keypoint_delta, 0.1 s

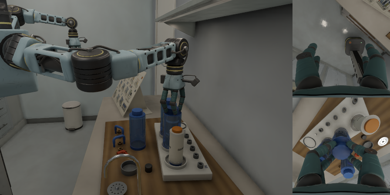R 100 262 659, 0 100 1, -54 0 -84, 22, tips 19 -19 130, 19 19 131, -19 21 131, -19 -21 131. L -467 145 1261, 0 100 0, 67 0 -74, 112, tips 19 66 131, 19 -66 131, -19 -66 131, -19 66 131. Base. Camera 470, 0 32 95, 100 0 0

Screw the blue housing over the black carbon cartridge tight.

R501500500490500510508500489t500496500i500504500m500504500r500496500 L500500500 B500500500
